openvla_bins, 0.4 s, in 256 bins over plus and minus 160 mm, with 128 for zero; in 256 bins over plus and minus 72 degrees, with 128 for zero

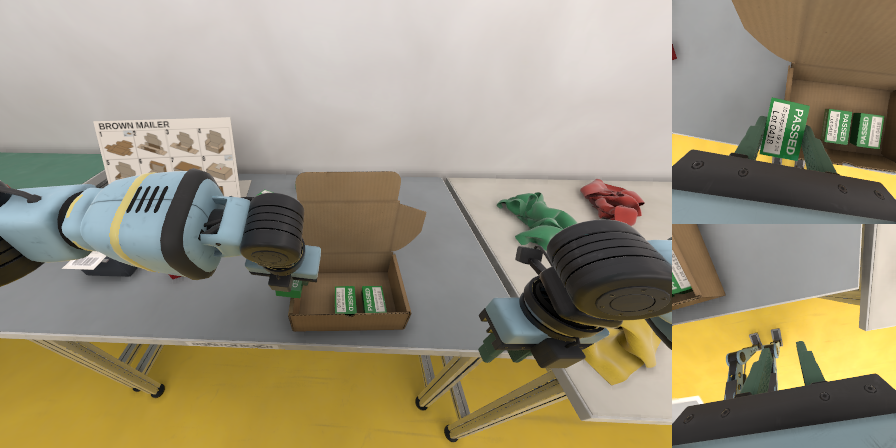R 254 197 359, 0 75 67, 100 0 0, 35. L -90 107 469, -7 48 88, 99 12 1, 48. Base. Head 0 42. Camera 518, 0 -74 -67

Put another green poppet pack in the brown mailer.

128 128 128 128 128 128 80 161 158 160 129 122 124 82 128 128 128 128 128
